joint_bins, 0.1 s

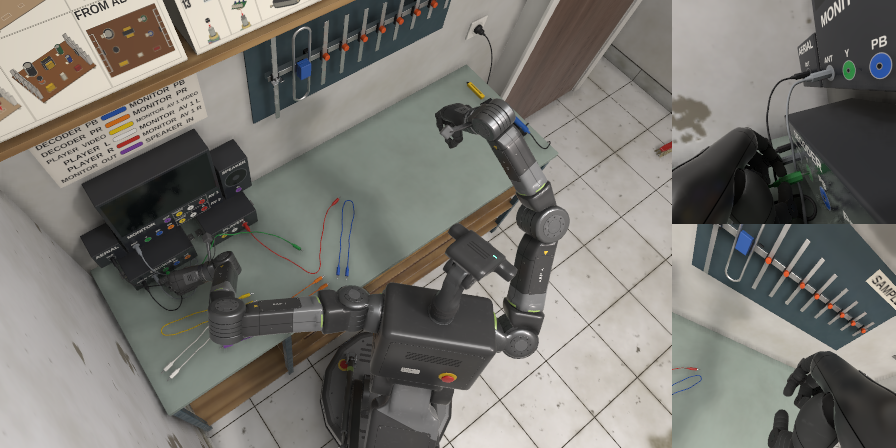R joints 149 0 -71 46 -83 99 -154, 500 58 527, 0 0 -100, 87 50 0, 8, tips 18 31 106, 18 64 108, 7 43 74, -10 40 66, -22 39 60. L joints 77 113 -105 100 24 -80 159, 157 809 27, 9 62 -78, 65 -63 -42, 1, tips 17 -35 106, 19 -56 108, 7 -45 63, -10 -43 57, -22 -41 51. Torso joints 137. Base. Camera -344 288 1604, 45 1 -89, 15 -99 6

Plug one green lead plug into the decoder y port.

128 128 128 128 128 128 128 22 128 128 128 128 128 128 128 128 128 128 128 128 128 128 128 128 128 128 128 128 128 128 0 128 127 128 128 129 128 128 128 128 128 128 128 128 128 128 128 128 128 128
